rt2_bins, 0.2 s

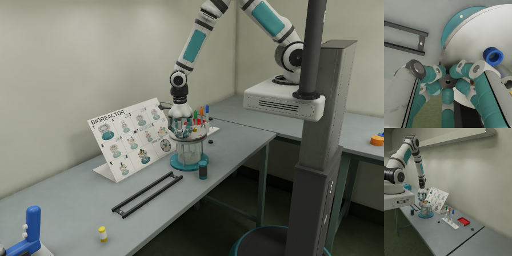R 426 288 180, 0 0 -100, -64 -77 0, 21, tips 0 -18 146, 17 -6 145, 11 15 146, -11 15 146, -18 -6 146. Base. Camera -311 1147 673, 57 -73 -38, -79 -61 -4

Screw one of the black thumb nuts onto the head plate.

0 128 128 129 128 128 128 243 128 120 132 137 125 133 135 135 134 122 135 134 117 126 135 128 128 128
